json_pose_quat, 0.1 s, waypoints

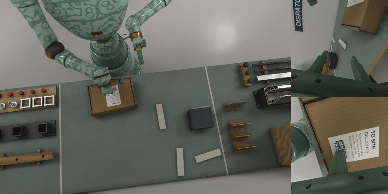R 403 3 87, 1 1 -100, 100 2 1, 0. L 303 202 145, 94 3 -33, -33 0 -94, 60. Base. Camera 757 143 1160, -24 4 -97, 19 98 0
{"right": {"position": [0.403, 0.003, 0.087], "rotation": [0.001, 0.699, 0.715, 0.006], "gripper": 0.000}, "left": {"position": [0.303, 0.202, 0.145], "rotation": [0.418, -0.583, 0.571, -0.399], "gripper": 0.060}, "base": [0.000, 0.000, 0.000]}

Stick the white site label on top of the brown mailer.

{"right": {"position": [0.399, -0.016, 0.120], "rotation": [0.001, 0.696, 0.718, 0.007], "gripper": 0.014}, "left": {"position": [0.305, 0.202, 0.144], "rotation": [0.419, -0.586, 0.569, -0.395]}, "base": [0.000, 0.000, 0.001]}
